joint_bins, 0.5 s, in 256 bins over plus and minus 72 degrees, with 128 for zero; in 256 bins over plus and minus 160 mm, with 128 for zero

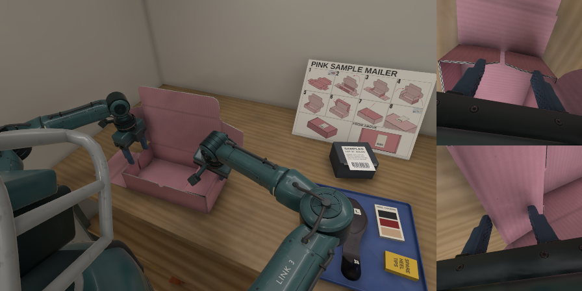R joints 102 20 -97 93 86 -65 76, 523 21 87, 35 28 -89, -6 96 28, 55. L joints 107 55 -102 91 99 -90 -53, 499 313 86, 4 -1 -100, 100 4 4, 70. Torso joints 301. Base. Camera 22 -297 695, 66 38 -64, 45 -89 -6

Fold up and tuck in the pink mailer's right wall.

128 109 117 115 122 112 126 95 128 125 129 123 132 123 126 167 128 128 128 128
